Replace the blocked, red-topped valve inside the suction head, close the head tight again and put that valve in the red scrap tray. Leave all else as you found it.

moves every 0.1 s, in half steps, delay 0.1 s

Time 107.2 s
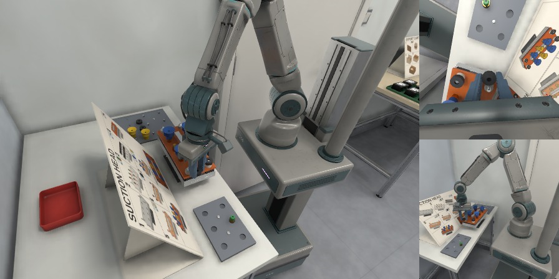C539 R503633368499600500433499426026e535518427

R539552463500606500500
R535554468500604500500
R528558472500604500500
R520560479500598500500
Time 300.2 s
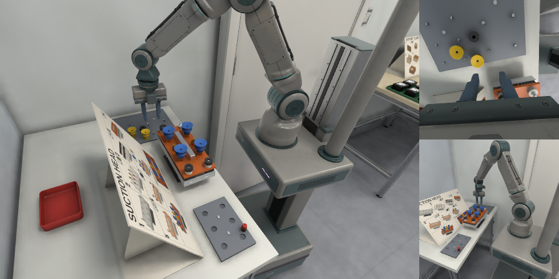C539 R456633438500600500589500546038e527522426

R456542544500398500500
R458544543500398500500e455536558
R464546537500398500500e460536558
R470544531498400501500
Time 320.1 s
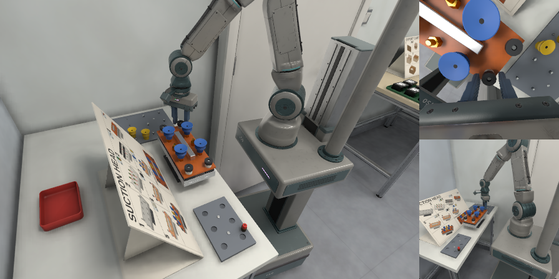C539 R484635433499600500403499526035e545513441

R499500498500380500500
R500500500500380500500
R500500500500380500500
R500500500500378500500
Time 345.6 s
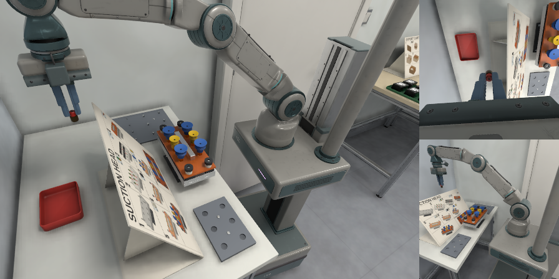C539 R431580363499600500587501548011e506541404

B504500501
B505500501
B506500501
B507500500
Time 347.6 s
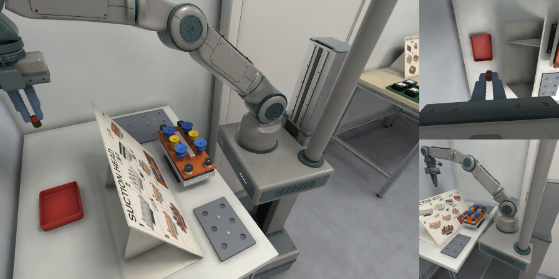C539 R414580356499600500587501549011e489541398

B509500500
B508500500
B508500500
B508500500
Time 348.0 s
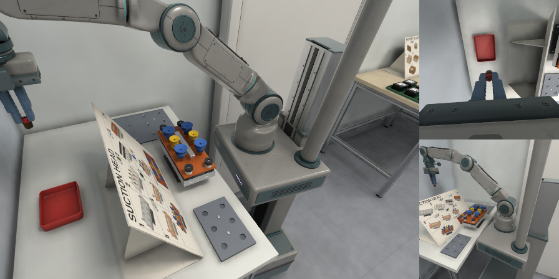C539 R410580355499600500587501549011e485542397

B507500500
B505500500
B504500500
B504500500
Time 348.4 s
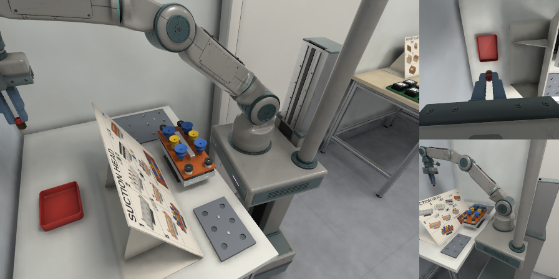C539 R407580354499600500587501549011e482541396

hold
B502500500
hold
hold
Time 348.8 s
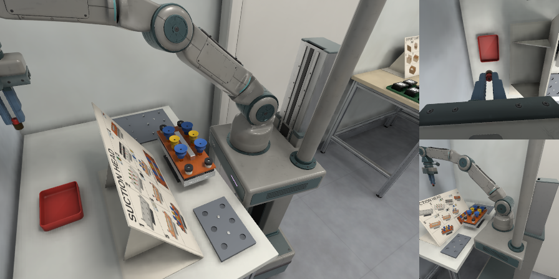C539 R406580354499600500587501549011e481542395

hold
hold
hold
hold
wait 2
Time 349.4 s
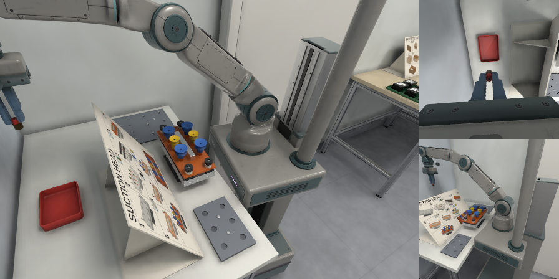C539 R406580354499600500587501549011e481541395

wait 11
R500524500
R499552503
R499582503
R498604504
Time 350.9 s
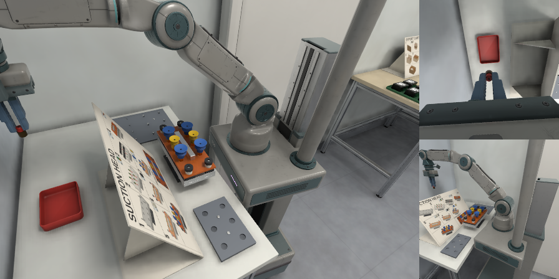C539 R406588354499600500587501549011e482540396

R498616504
R498618504
R499618503
R498618501
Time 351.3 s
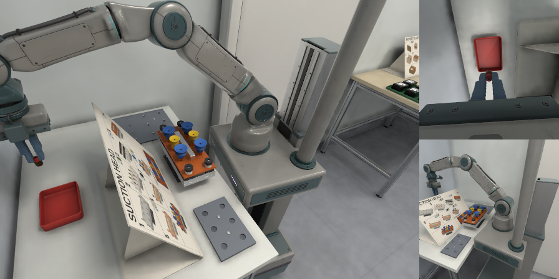C539 R405612354499600500587500549011e481541398

R498618501e475530501
R498614501e472534500
R501598502
R501578502
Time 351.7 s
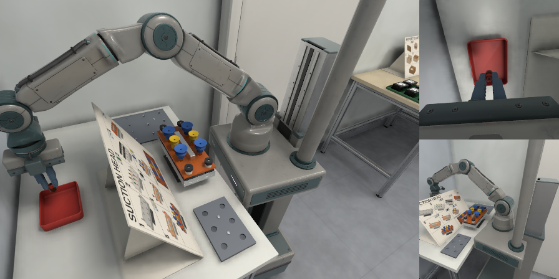C539 R405637355500600500587500549011e476547398

R500560500
R500550500
R500544500
R500536500
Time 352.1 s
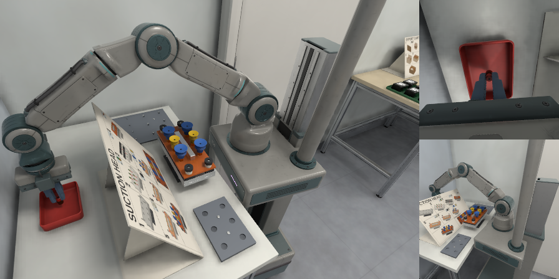C539 R405650355499600500587500549011e472552396

R500522500
hold
hold
R500504500500500500515
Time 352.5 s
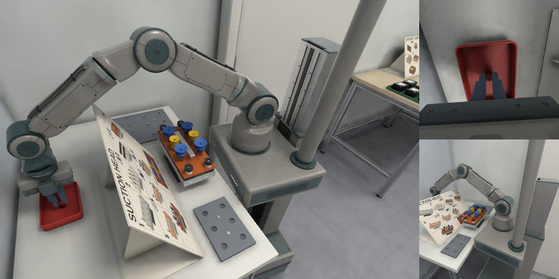C539 R405653355499600500587501549011e471554396

hold
R500500500
hold
R500482500
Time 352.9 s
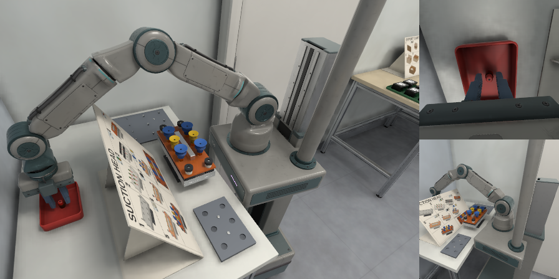C539 R405653355499600500587501549026e471554396

R500454500
R500420500
R501392502
R500386500e524462514
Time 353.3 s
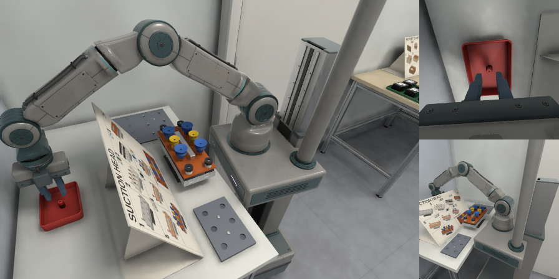C539 R405642355499600500587501549026e474550396

R500400500
R500432500
R500468500
hold
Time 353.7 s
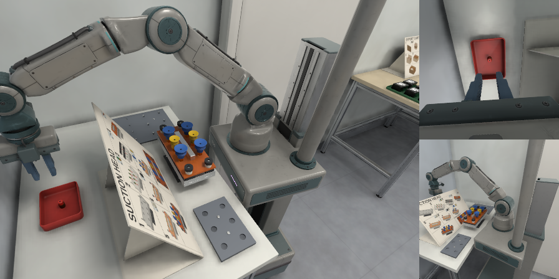C539 R405623355499600500587501549026e478544399

hold
hold
hold
hold
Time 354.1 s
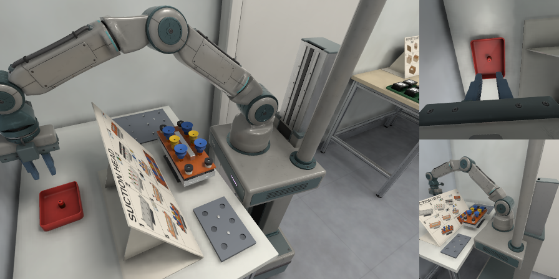C539 R405623355499600500587501549026e478543398

hold
hold
hold
hold
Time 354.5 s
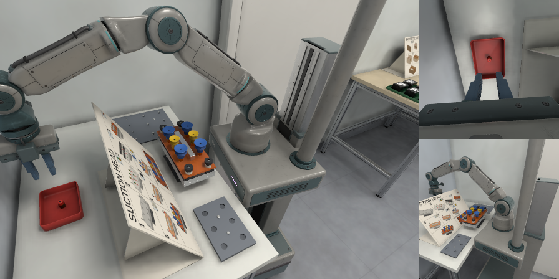C539 R405623355499600500587501549026e478543398

hold
hold
hold
hold
